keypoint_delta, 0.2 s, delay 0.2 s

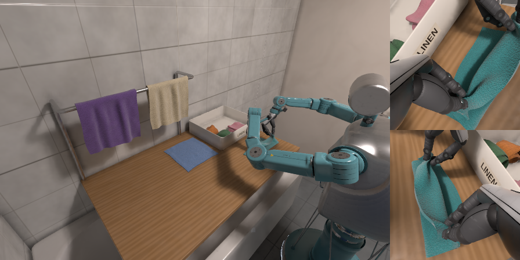R 494 690 1089, 27 88 -38, -95 31 5, 2, tips 15 34 126, 22 51 126, 4 51 126. L 364 690 985, 30 88 -36, 29 -44 -85, 2, tips 15 -34 126, 21 -51 126, 4 -51 126. Base. Camera 762, -1 51 86, 100 1 0

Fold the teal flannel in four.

R498502503497500500506498499t501515496i499493497m501494497 L498502503499501503502497495t501484495i499507497m500505498 B500500500
